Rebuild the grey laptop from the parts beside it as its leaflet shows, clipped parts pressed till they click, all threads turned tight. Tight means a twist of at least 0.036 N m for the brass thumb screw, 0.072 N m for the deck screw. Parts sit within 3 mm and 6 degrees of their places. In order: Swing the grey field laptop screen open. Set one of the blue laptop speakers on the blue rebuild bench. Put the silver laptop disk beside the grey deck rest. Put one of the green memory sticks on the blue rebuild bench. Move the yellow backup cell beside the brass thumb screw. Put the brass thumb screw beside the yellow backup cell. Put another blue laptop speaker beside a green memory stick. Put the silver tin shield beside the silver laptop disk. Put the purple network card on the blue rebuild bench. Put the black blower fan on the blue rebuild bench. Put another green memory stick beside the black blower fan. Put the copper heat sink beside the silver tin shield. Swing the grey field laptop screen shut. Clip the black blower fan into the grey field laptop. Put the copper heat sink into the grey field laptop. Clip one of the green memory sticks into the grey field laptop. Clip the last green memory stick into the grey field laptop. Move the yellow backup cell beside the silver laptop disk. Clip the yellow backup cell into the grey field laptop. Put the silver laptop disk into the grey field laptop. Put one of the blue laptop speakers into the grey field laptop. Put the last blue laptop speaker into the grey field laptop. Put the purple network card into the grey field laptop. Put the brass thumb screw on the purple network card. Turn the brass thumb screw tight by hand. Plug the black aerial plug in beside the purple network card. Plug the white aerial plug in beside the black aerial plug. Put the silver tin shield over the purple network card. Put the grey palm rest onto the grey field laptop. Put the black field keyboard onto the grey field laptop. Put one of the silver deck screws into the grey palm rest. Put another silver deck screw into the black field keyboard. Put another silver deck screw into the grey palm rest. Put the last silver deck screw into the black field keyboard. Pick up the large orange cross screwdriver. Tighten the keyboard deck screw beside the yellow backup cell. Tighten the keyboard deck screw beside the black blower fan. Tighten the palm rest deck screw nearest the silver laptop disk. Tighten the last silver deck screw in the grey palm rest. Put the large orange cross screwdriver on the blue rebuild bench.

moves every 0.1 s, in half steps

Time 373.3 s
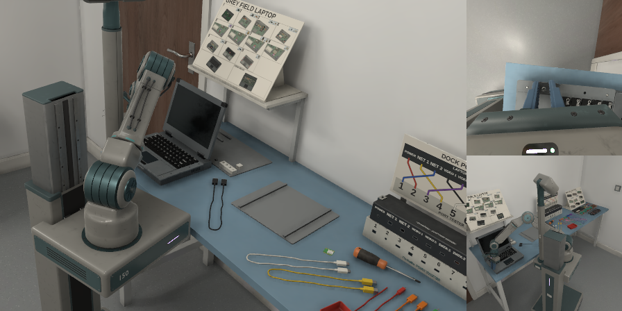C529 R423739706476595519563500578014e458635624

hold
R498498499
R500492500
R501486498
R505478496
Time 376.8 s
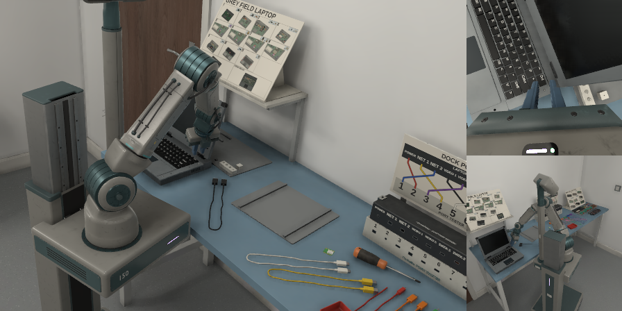C529 R493730673488590543591493540020e489617585

R547498483503510502500
R549500491504514505500
R549502498504516505500
R551504503502516505500
R551506508500514504500
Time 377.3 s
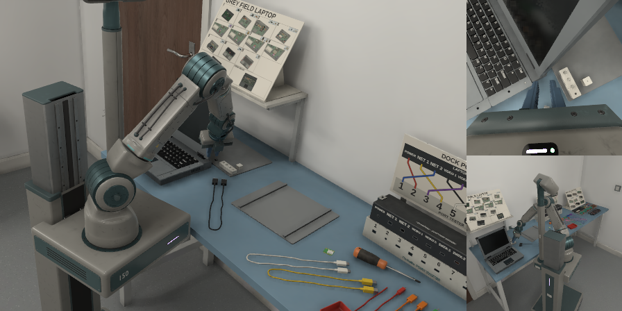C529 R506731671490588547596496527020e494620581

R550506512498512503500
R548506513498512503500e518520508
R548506513498512503500
R549508511498512503500
R540512511499510502500
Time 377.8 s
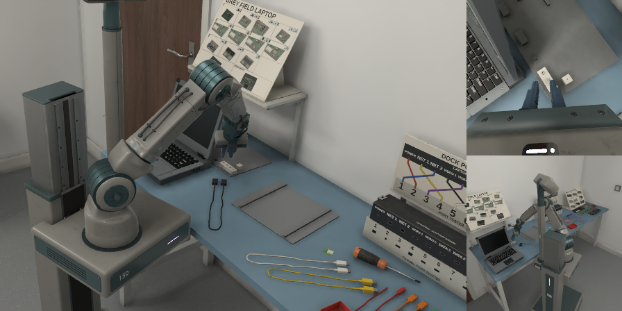C529 R519733675492589546599500517020e499625583

R530516508499508502500
R519516504
R511512501
R503506499
R500502500
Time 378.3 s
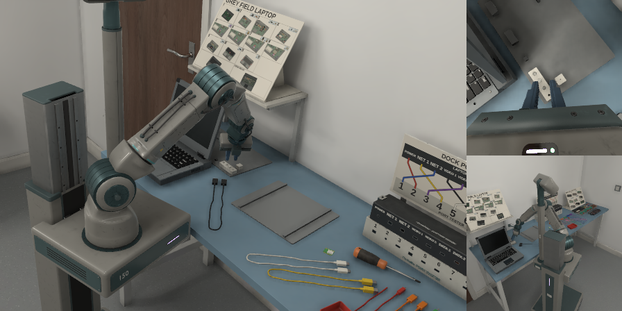C529 R522736676493589546599500514020e501629585

hold
hold
R498510499500502500495
R497520501
R497528501
R499530502
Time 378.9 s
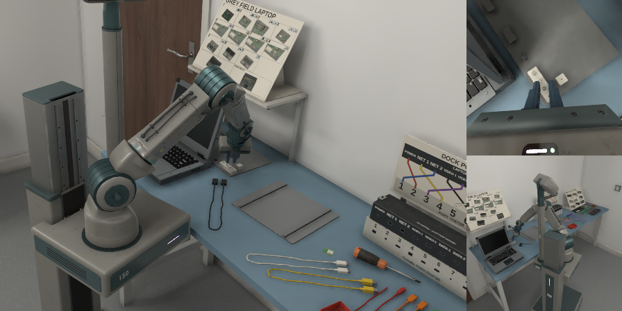C529 R522740676493589546599500514015e502630586

R498524499
R500514500
hold
R500502500
R500500500500500500485
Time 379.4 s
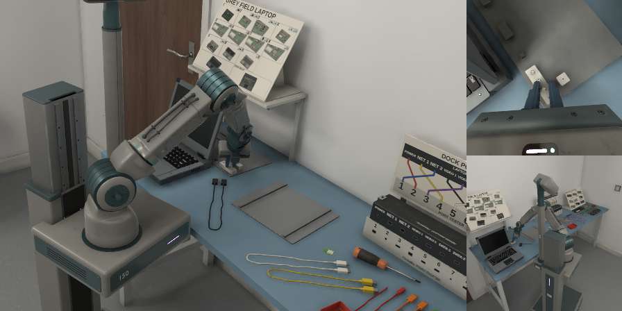C529 R522743676493589546599500514015e503632587

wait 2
R500500500
hold
R500494500
R500486500
R500472500
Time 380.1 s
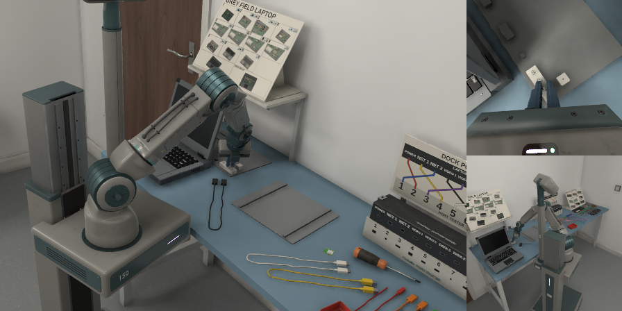C529 R522742676493589545599501514007e503632587

R497460498
R485458494500498500500
R471464491500494500500
R454478488500490500500
R441490483500488500500
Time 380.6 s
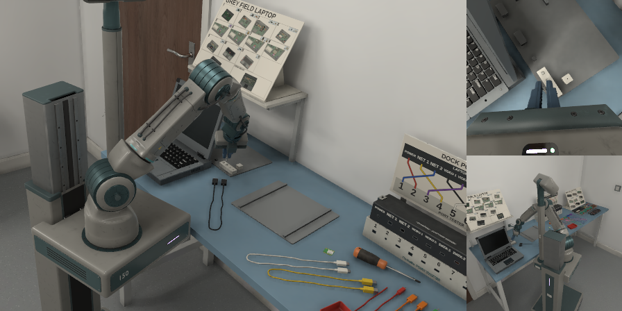C529 R516733674492589545598500517007e498625584

R434498479499488502500
R433498481499486502500e493486484
R435498489499484502500
R439498502499484502500
R441500519500484500500
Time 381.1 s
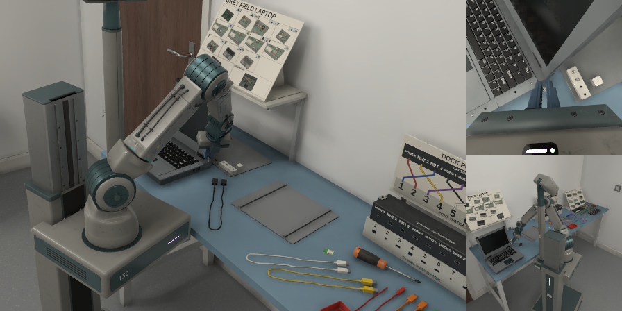C529 R499732671485589544595501530007e495621582

R443502532500482500500
R445500540500480500500
R444500542500480500500
R446498543502480501500
R446500543502480501500
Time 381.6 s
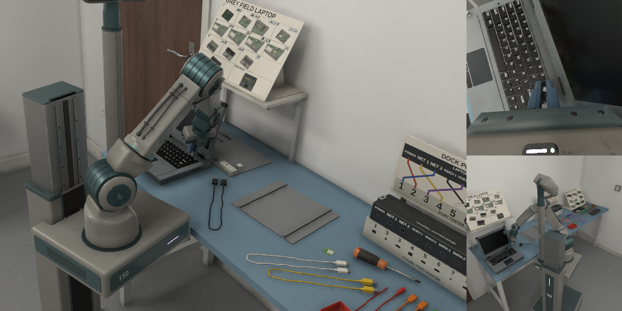C529 R484733681478589540588501547007e492624590

R448500544500480500500
R446500543501482498500
R444500542501482498500e491520536
R445498540500480500500e493524537
R449498542500480500500
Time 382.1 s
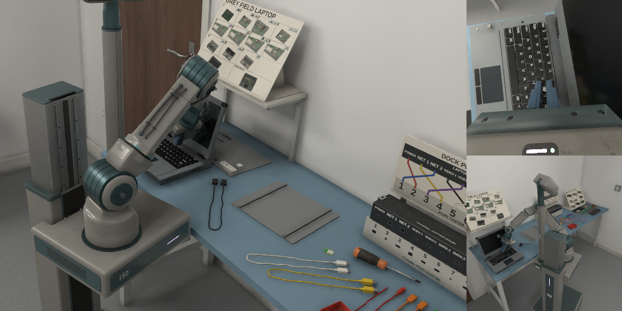C529 R470733693471589536579501562007e489629601

R448500544502480501500
R446500543502480501500
R447500541502482501500
R444498542501482498500
R444498542501480498500
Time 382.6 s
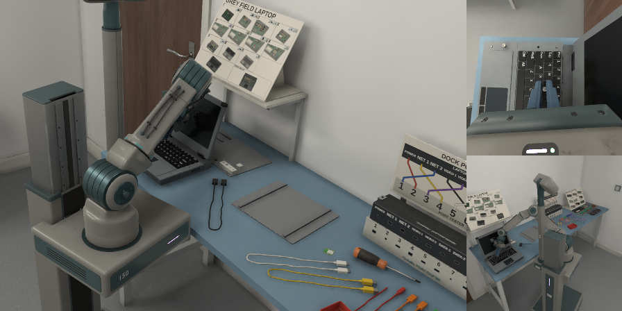C529 R456733704465589531566500575007e484636611

R447500541500480500500
R450500540500480500500
R450500540502482501500
R454500536502484501500
R466502527502488501500e487532527
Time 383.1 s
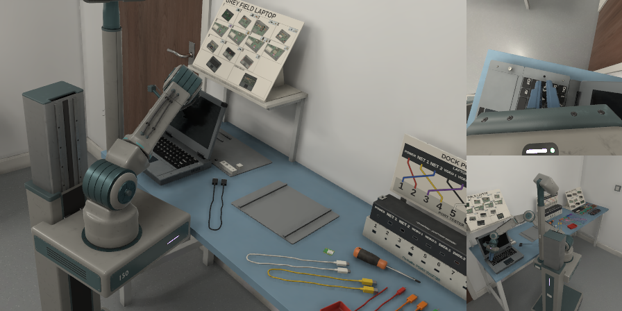C529 R442733715461589524552500585007e477645622

R480502516500492500500
R492500507
R496500503
R500500500
hold
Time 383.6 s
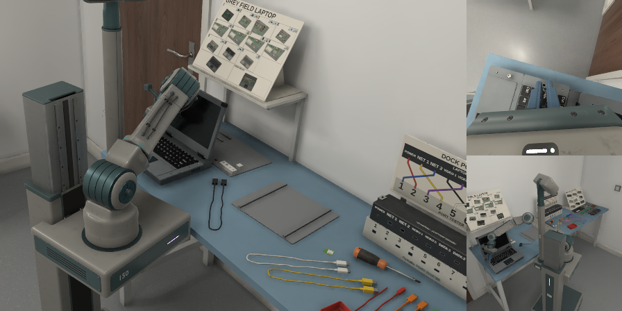C529 R440733718460589523549500587007e476648624

hold
R497502501
R495506502
R493508501
R493508501503500499500
R493508501
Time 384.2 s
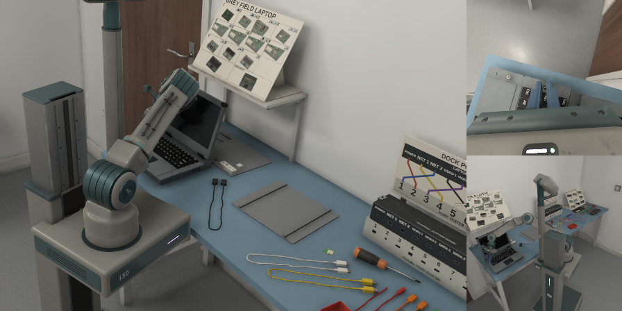C529 R438735718460589523549500587007e476648625

R495508502
R497508501
R500508500
R500510500
R500512500
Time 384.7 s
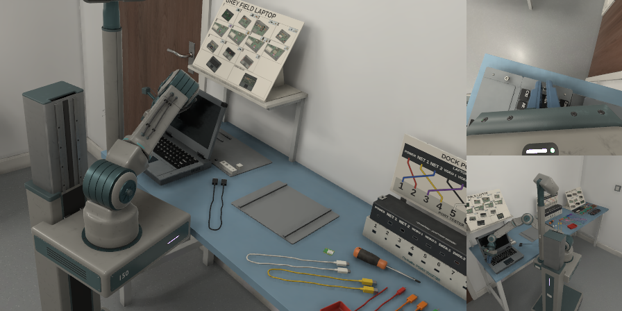C529 R438737718460588524549499587007e476649625

R500510500
R500510500
hold
R500500500
hold
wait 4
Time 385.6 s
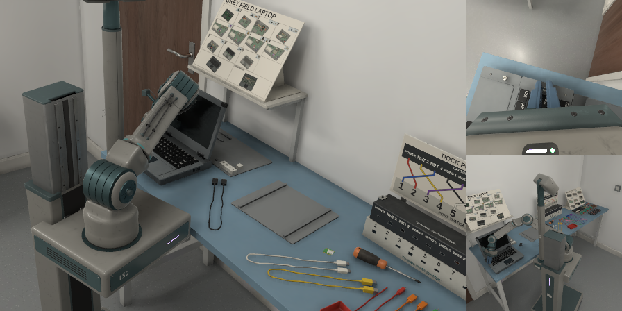C529 R438739718460589524549499587007e476650626

R500500500500500500510
R500500500500500500506
hold
R498496499
R498490499
